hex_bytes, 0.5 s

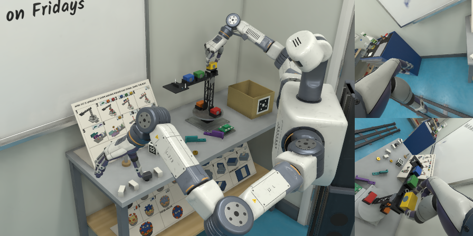R 177 708 1847, -15 97 17, -75 0 -66, 27, tips 15 18 124, 15 74 125, 6 45 62, -10 43 56, -22 42 51. L -158 707 948, 0 100 0, 99 0 -16, 96, tips 15 12 123, 21 -106 124, 4 -106 125, -13 -107 122, -28 -104 102. Base. Camera 1039, 1 48 87, 100 -1 0

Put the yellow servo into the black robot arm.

80980B8607FC7E580FE15800800800800800800800800800800800800800800800800800800800800800000800800800800800800800800800800800800800800800800800800
